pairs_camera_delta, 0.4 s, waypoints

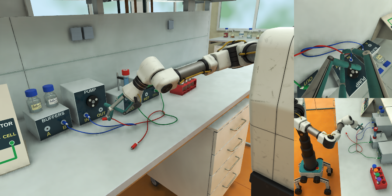R -160 88 871, -62 67 41, -77 -63 -13, 33, tips 0 54 154, 7 0 195, -7 1 196. Camera 476, -4 -92 -38

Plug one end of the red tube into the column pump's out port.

position x=-16 y=-7 z=+37 rotation rx=+1.6 ry=+25.9 rz=+12.3 grip=-2 thumb thumb_x=+0 thumb_y=+0 thumb_z=+0 index index_x=-13 index_y=-1 index_z=-4 middle middle_x=+13 middle_y=-3 middle_z=-5
